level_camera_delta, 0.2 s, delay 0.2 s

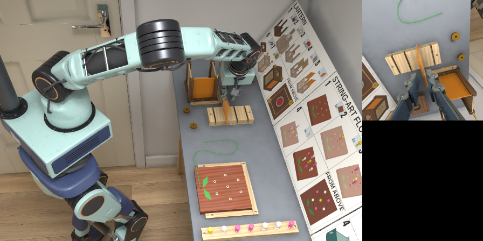R 194 931 940, -3 95 30, -99 0 -10, 18. Base. Camera 1061, 2 75 66, 100 -3 0

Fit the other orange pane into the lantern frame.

R499524505500500500500 B500500500
